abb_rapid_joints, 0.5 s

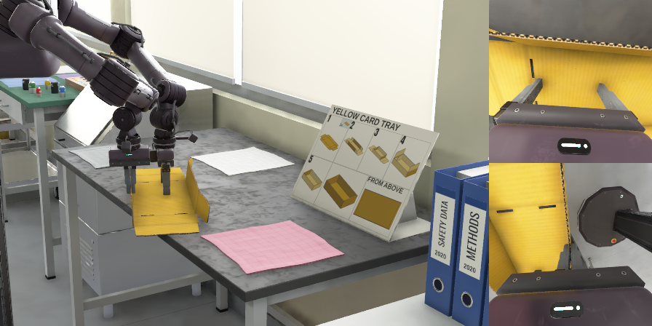R joints 56 30 -97 104 -72 -34 69, 320 -78 857, 1 1 -100, -100 -2 -1, 2. L joints 62 22 -101 79 -63 -21 146, 422 77 815, 0 0 -100, 2 -100 0, 110. Torso joints 860. Base. Camera 342 -2146 1523, 14 95 -28, 99 -14 0
T_ROB_R: MoveAbsJ [56.3,30.4,-96.7,104.2,-72.1,-34.2,68.9], vmax, fine, tool0;
T_ROB_R: g_MoveTo 1.9;
T_ROB_L: MoveAbsJ [61.7,21.5,-101.2,78.7,-63.1,-21.4,145.7], vmax, fine, tool0;
T_ROB_L: g_MoveTo 109.6;
Set_torso [860.0];
Set_base [0.0,0.0,0.0];

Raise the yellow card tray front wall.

T_ROB_R: MoveAbsJ [56.6,29.9,-96.4,103.7,-73.3,-33.3,69.5], vmax, fine, tool0;
T_ROB_R: g_MoveTo 34.9;
T_ROB_L: MoveAbsJ [60.9,21.0,-101.7,77.0,-61.8,-21.1,144.5], vmax, fine, tool0;
T_ROB_L: g_MoveTo 110.0;
Set_torso [858.6];
